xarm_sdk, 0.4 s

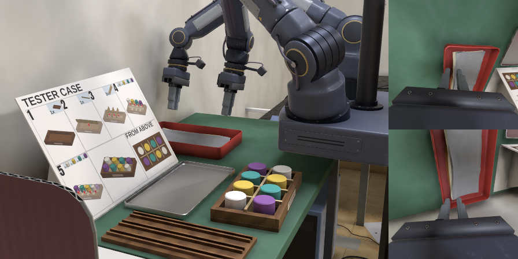R 580 21 101, -2 30 -95, -6 95 31, 16. L 388 6 101, 10 22 -97, -7 97 21, 16. Base. Camera -260 1304 472, 49 -83 -28, -86 -50 -2
right.set_servo_cartesian([580.1, 20.9, 101.5, 162.2, 0.1, -176.2])
right.set_gripper_position(124)
left.set_servo_cartesian([388.1, 6.1, 100.9, 167.6, 6.4, -177.1])
left.set_gripper_position(124)
base.move(0.0, 0.0, 0.0)

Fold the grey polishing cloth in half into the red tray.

right.set_servo_cartesian([579.4, 12.1, 107.4, 163.4, 0.1, -176.2])
right.set_gripper_position(224)
left.set_servo_cartesian([387.6, 7.4, 105.6, 167.9, 5.9, -177.1])
left.set_gripper_position(193)
base.move(0.1, 0.0, 0.0)
